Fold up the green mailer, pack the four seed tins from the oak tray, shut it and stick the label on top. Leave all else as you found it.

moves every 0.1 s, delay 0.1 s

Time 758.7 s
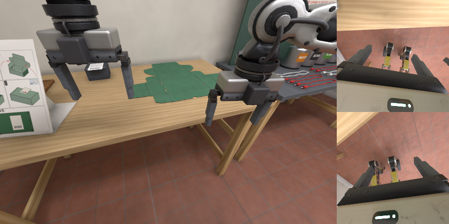C538 R541558318500600500600500505110e607514291 L464540318500600500600500505110e402496282

hold
R500498500 L500498500
R500493500e500493500 L500493500e500493500
R500486500e500485500 L500486500e500485500
R500480500e500480500 L500480500e500480500
R500475500e500478500 L500475500e501478500
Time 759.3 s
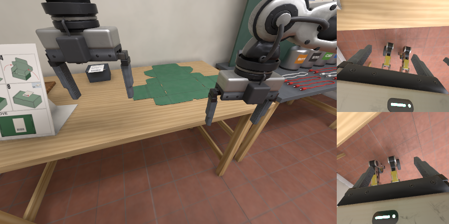C538 R541558318500600500600500505110e607514291 L464539318500600500600500505110e402495282

R500475500e500478500 L500475500e501478500
R500477500e500478500 L500477500e500478500
R500479500e500478500 L500479500e500479500
R500480500e500479500 L500480500e500479500
R500479500e500479500 L500479500e500479500
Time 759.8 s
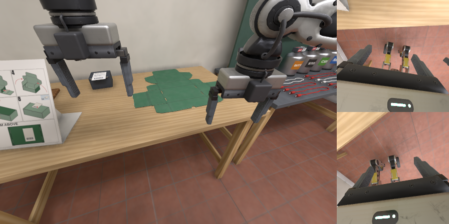C538 R541557318500600500600500505110e607513291 L464538318500600500600500505110e403495282

R500478500e500479500 L500478500e500479500
R500478500e500479500 L500479500e500479500
R500480500e500479500 L500480500e500479500
R500480500e500479500 L500480500e500479500
R500482500e500480500 L500482500e499480500
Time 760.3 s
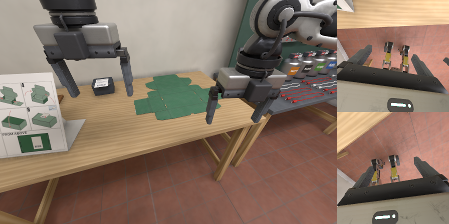C538 R541557318500600500600500505110e607513291 L464538318500600500600500505110e403495282

R500488500e501484500 L500488500e499483501
hold
R500499500
hold
L500498500
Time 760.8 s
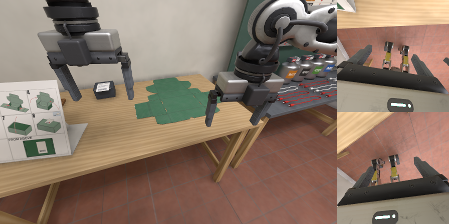C538 R541558318500600500600500505110e607514291 L464540318500600500600500505110e402496282

hold
hold
R500500500 B503500494
B507500485
B513500474
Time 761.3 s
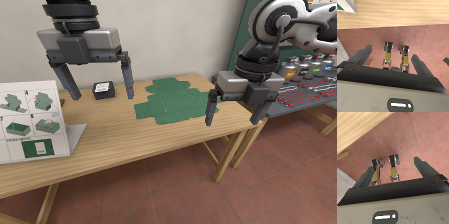C538 R541558318500600500600500505110e607514291 L464540318500600500600500505110e402496282

B518499463
R501500500 L501500501 B523499453
B527499445
B530498438
B533498431
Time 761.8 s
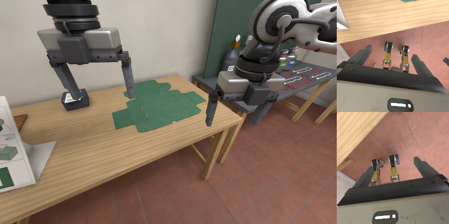C538 R541558318500600500600500505110e606514292 L464540318500600500600500505110e401496278

L501500500 B536498426
R501500500 B537497423
B538497422
R501500500 B538497422
B537497424
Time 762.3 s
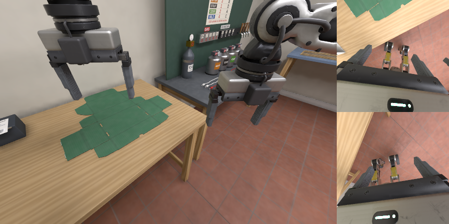C538 R541558317500600500600500505110e608514291 L464540318500600500600500505110e403496282

B535498427
B533498431
B530498437
B527498444
B523499453
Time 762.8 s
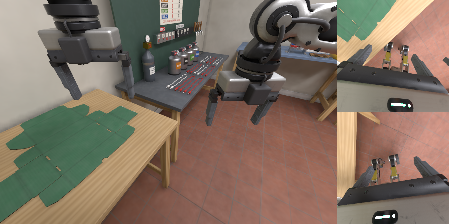C538 R541558318500600500600500505110e608514291 L464540318500600500600500505110e403496282

B518500462
R499500500 B513500473
L499500499 B508500483
R499500500 L499500499
B501500505
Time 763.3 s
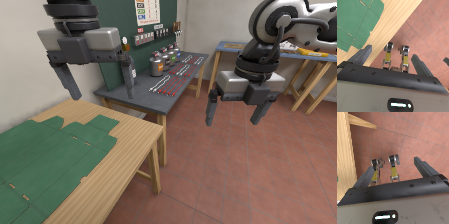C538 R541558318500600500600500505110e607514291 L464540318500600500600500505110e402496282

B502500516
B505500525
L499500501 B507500533
R499500500 B509500542
B510501551
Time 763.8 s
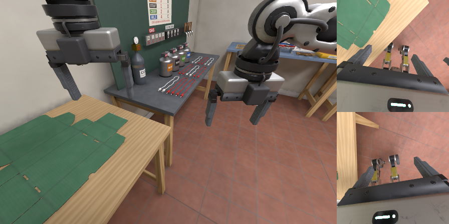C538 R541558318500600500600500505110e607514291 L464540318500600500600500505110e402496282

L499500500 B511501558
B512501564
B513500570
R500500501 B514501575
B515501578
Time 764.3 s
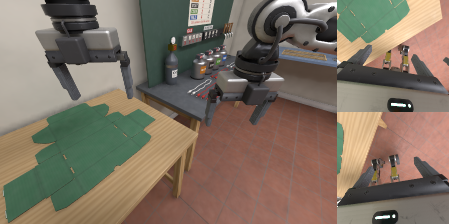C538 R541558318500600500600500505110e607514291 L463540318500600500600500505110e402496282

R499500500 B516501579
B516501580
B515501580
B514501578
B514501576
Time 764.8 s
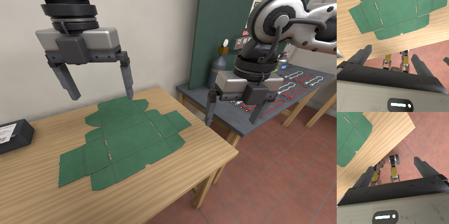C538 R541558318500600500600500505110e607514291 L464540318500600500600500505110e402496282

B514501572
B513501567
B512501560
B510501553
B509500546
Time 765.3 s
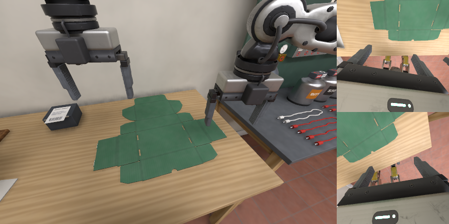C538 R541558318500600500600500505110e607514291 L464540318500600500600500505110e402496282

B507500538
R501500500 B505500528
B503500518
R501500499 L501500500 B502500509
hold
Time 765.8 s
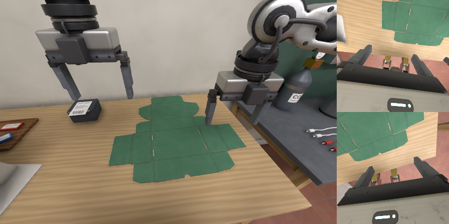C538 R541558318500600500600500505110e607514291 L464540318500600500600500505110e402496282

L501500500
hold
hold
hold
L499515507500499500490
L499530514500498500500
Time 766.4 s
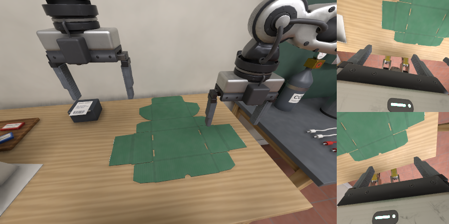C538 R541558318500600500600500505110e607514291 L464540318500600500600500505110e402496282

L498541519500498500500
L498546521500498500500
L498549522500497500500e503519513
L498549522501497500500e504518512
L498549522501498500500e505520513
